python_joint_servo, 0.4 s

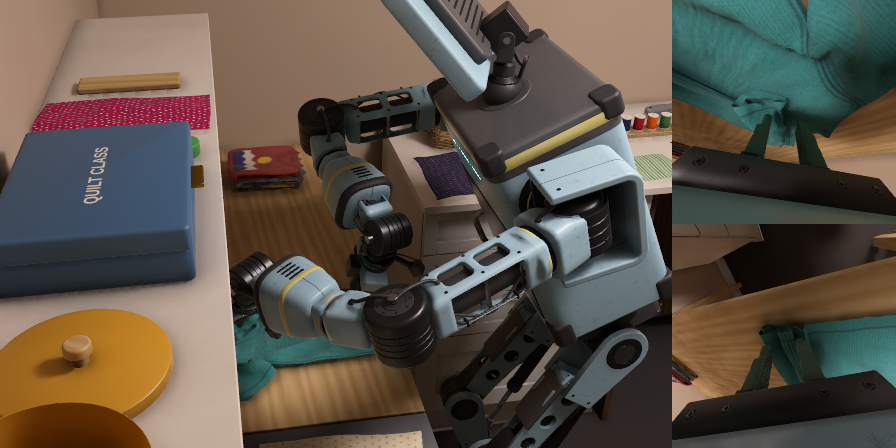R joints 111 3 -109 112 76 -100 114, 354 -40 40, 20 -39 -90, 8 92 -39, 34. L joints 100 24 -88 77 85 -51 -10, 617 30 45, 23 -48 -84, 88 48 -4, 34. Torso joints 419. Base. Camera 601 1244 990, -13 -85 -52, -99 16 -1
right.servo_j([1.941, 0.057, -1.903, 1.959, 1.329, -1.743, 1.982])
right.gripper.move(0.034)
left.servo_j([1.742, 0.413, -1.541, 1.338, 1.479, -0.884, -0.176])
left.gripper.move(0.034)
torso.move(0.419)
base.move(0.000, 0.000, 0.000)

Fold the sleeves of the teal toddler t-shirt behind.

right.servo_j([1.973, 0.063, -1.832, 1.984, 1.357, -1.738, 1.971])
left.servo_j([1.804, 0.456, -1.538, 1.413, 1.467, -0.971, -0.072])
